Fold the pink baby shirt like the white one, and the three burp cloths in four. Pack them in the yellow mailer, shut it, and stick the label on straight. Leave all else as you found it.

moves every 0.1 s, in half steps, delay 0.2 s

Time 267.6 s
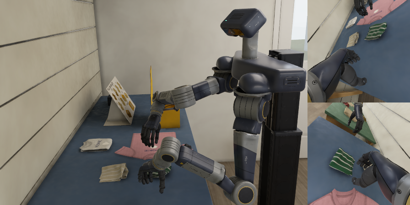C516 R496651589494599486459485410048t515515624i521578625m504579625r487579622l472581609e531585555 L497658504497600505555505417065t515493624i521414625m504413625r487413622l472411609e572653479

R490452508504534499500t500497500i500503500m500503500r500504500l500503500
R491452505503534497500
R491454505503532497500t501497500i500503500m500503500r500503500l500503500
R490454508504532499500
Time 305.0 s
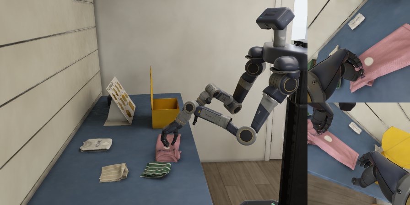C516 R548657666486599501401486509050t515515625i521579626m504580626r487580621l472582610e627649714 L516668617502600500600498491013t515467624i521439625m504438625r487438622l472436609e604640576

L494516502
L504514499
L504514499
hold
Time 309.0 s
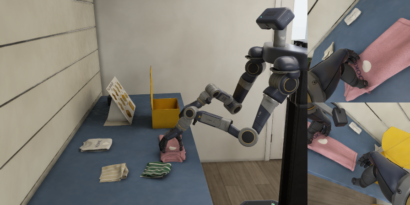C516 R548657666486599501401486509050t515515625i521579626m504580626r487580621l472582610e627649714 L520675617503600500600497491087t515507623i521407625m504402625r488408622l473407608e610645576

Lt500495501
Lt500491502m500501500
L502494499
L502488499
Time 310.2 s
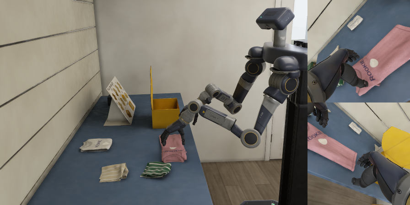C516 R548657666486599501401486509050t515515625i521579626m504580626r487580621l472582610e627649714 L523661609499600501598501481084t515503624i521404625m504403625r488403622l472402606e612645571

L525466437501516504500
L526470434501516504500
L525474432501516504500
L525476430502516506500
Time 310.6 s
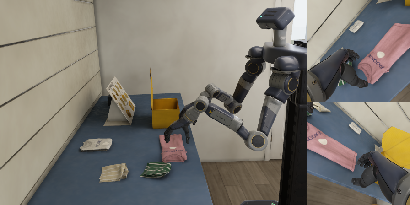C516 R548657666486599501401486509050t515515625i521579626m504580626r487580621l472582610e627649714 L528653595496600502595505469084t515503624i521404625m504403625r488403622l472402606e616645565

L525480430501516504500
L525482432501516504500
L517486452501510504500
L509494482
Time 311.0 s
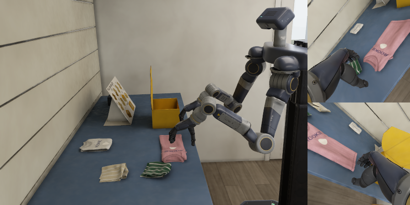C516 R548657666486599501401486509050t515515625i521579626m504580626r487580621l472582610e627649714 L533649579492600504590509457084t515503624i521404625m504403625r488403622l472402606e621646560

hold
hold
hold
L502498499
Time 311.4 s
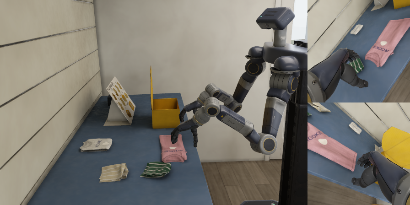C516 R548657666486599501401486509050t515515625i521579626m504580626r487580621l472582610e627649714 L534648577492600504589509456084t515503624i521404625m504403625r488403622l472402606e622646559

B502500500
B510500500
B523500500
B535500500
B543500500
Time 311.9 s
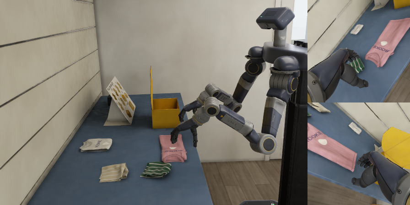C516 R546656666485599501402485509050t515515625i521579626m504580626r487580621l472582610e623649714 L532648577491600504589510456084t515503624i521404625m504403625r488403622l472402606e617646559

B545500500
B540500500
R509496501500500500500 B531500500
B518500500
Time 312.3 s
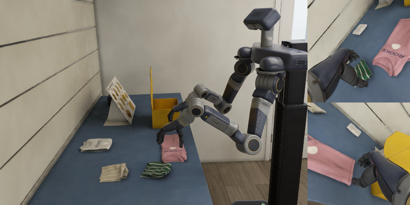C516 R529657667486599501401486509050t515515625i521579626m504580626r487580621l472582610e608649715 L514649577492600504590509456084t515503624i521404625m504403625r488403622l472402606e602646560

hold
R506496500
hold
hold
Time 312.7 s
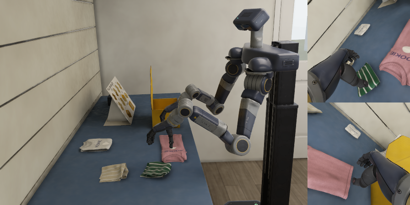C516 R520657667486599501401486509050t515515625i521579626m504580626r487580621l472582609e600649715 L506648578492600504589509456084t515503624i521404625m504403625r488403622l472402606e594646560

hold
hold
hold
hold
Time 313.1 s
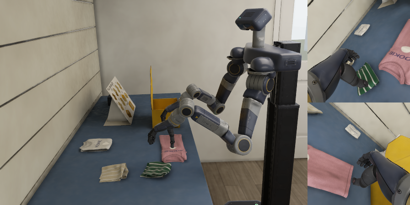C516 R521657667486599501401486509050t515515625i521579626m504580626r487580621l472582609e600649715 L506648578492600504589509456084t515503624i521404625m504403625r488403622l472402606e594646560

hold
hold
R501498489500486500500t500493500i500507500m500506500r500506500l500506500 L507492485500498500500t500497500i500501500m500501500r500502500l500501501
R500496477502472499500m500507500r500507500l501505500 L515486469500496500500t500492501i500504500m500502500r500503500l500503501
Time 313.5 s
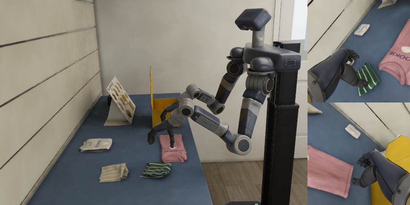C516 R521657667486599501401486509050t515515625i521579626m504580626r487580621l472582610e600649715 L506648578492600504589509456084t515503624i521404625m504403625r488403622l472402606e594646560

R502494470502466499500 L519482464500494500500t500498500i500501500m500501500
R502496470501466497500l500502500 L519482464500494500500t500495500i500504500m500503500r500503500l500502501
R501498472499468498500 L517484463500494500500t500501500i500501500m500501500
R501498472500468500500 L517484464500494500500t500495500i500504500m500502500r500503500l499499500
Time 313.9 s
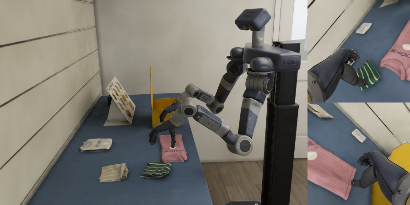C516 R520656661487599500401487489063t514508625i521586626m504586626r487587621l473587609e598647717 L509645571491600504591509459078t515498625i521406625m504405625r488406622l473408608e595646558

R501498472502466499500 L517484464t500500499i500501500
R501500472501466497500e478482516 L519482464500496500500t500495500i500503500m500502500r500503500l500502501
R500502470499468498500e478482516 L519484464499494498500t500500499m500504500
R501502472500468500500 L517484464499494498500t500496500i500502500m500502500r500503500l500503501
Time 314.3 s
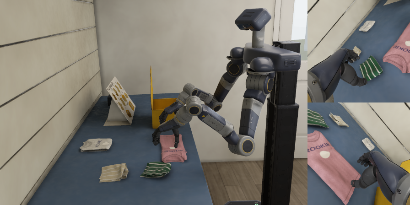C516 R520656655488599498407488464063t514508625i521586626m504586626r487587621l472589609e594644719 L512642563491600504592510463072t515495624i521409625m504407625r488409621l472407608e596645556

R501504472500466500500 L517482464500494500500t500492500i500505500m500503500
R503506472499466498500 L519482464500494500500t500499500i500501500m500501500r500503500l500503501
R503508472501468497500 L517484464500494500500t500496500i500503500m500502500
R502510474502468499500 L517484464500494500500t500501500i500502500m500504500r500503500l500503500
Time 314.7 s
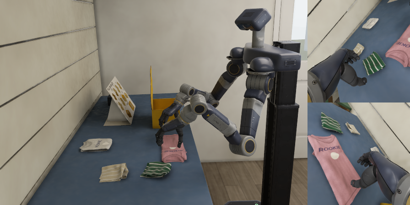C516 R520657648490599496419490442063t514508625i521586626m504586626r487587621l472589609e590641721 L516639555491600503594509467063t515490624i521413625m504410625r488412621l472410609e597644553

R500512477500466500500 L517484464t500497500i500502500m500501500
R502512476499466498500 L518484466500496500500t500494500i500504500m500502500
R502514476501468497500 L512490479t500501500i500501500m500503500l500499500
R502516476499468498500
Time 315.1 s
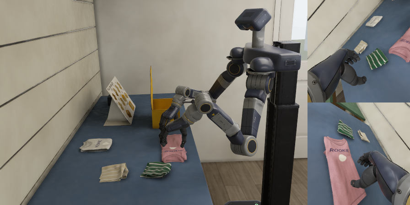C516 R520660642493600495436491423063t514508625i521586626m504586626r487587621l472589609e585638722 L520635547491600503595509471060t515489624i521415625m504413625r488415621l472414609e597643550

R504518480500468500500
R502520482500468500500
R502520482501466497500 Lt500501500
R502522482501466497500e473480488
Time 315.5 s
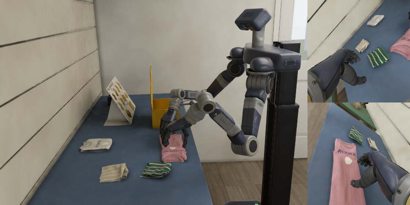C516 R521664637495600494457493410063t514508625i521586626m504586626r487587621l472589609e581635720 L520635545491600503595509472059t515490624i521416625m504416625r488415621l472413609e597642550

R503524484500468500500e475484488
R504524486500468500500
R504524486502466499500
R504524488502468499500
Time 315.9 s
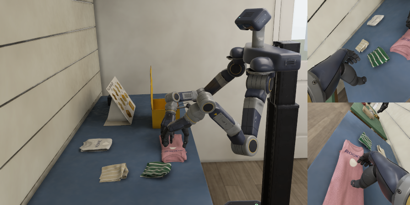C516 R521669633498600494481494402063t514508625i521586626m504586626r487587621l472589609e575632717 L520635545491600503595509472059t515490624i521416625m504416625r488415621l472413609e597643550

R504528494499482498500
R502528499500494500500
R503522501
R503512501
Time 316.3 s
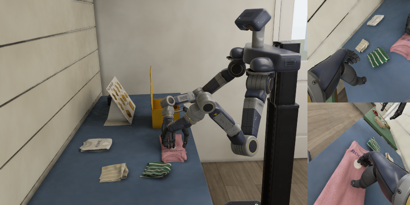C516 R521675631500600495499495400063t514508625i521586626m504586626r487587621l472589609e573631713 L520635545491600503595509472059t515490624i521416625m504416625r488415621l472413609e597643550

R503508503
Rt501502500i500498500m500498500r500498500l500498500
R501506502t501505500i500499500r500494500l500494500
R502506499t501510500i500496500m500497500
